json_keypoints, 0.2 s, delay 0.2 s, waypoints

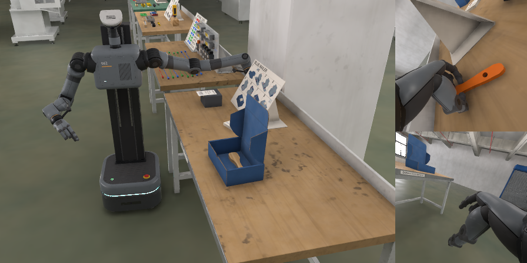R 508 -224 -25, 27 49 -83, 88 23 42, 52, tips 17 -1 124, 28 93 125, 6 44 75, -13 40 67. L 62 864 1, 4 17 -98, -99 -13 -6, 11, tips 17 -25 107, 25 -61 109, 6 -44 75, -13 -40 67. Base. Camera 2275 224 907, -88 11 -46, 13 99 -1
{"right": {"points": [476.1, -283.0, 75.0, 476.3, -232.5, -39.7, 539.9, -215.7, -9.3], "thumb": [16.9, -0.6, 123.8], "index": [27.8, 93.1, 125.2], "middle": [5.6, 43.6, 74.7], "ring": [-13.1, 40.3, 66.8]}, "left": {"points": [57.2, 843.8, 118.9, 46.5, 862.4, -0.2, 77.2, 866.5, 1.7], "thumb": [17.1, -24.7, 107.4], "index": [25.2, -60.8, 109.3], "middle": [5.6, -43.6, 74.6], "ring": [-13.1, -40.0, 66.9]}, "base": [0.0, 0.0, 0.000]}

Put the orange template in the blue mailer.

{"right": {"points": [476.3, -281.2, 75.4, 476.3, -230.8, -39.4, 540.3, -213.9, -8.9], "thumb": [16.6, -0.8, 122.9], "index": [28.1, 93.5, 124.8], "middle": [5.6, 43.6, 74.1], "ring": [-13.2, 40.3, 66.9]}, "left": {"points": [57.1, 844.5, 115.5, 52.3, 863.7, -3.2, 72.1, 866.4, -1.9], "thumb": [18.0, -36.4, 103.5], "index": [24.2, -49.2, 102.4], "middle": [5.6, -43.6, 71.6], "ring": [-13.1, -40.0, 63.9]}}
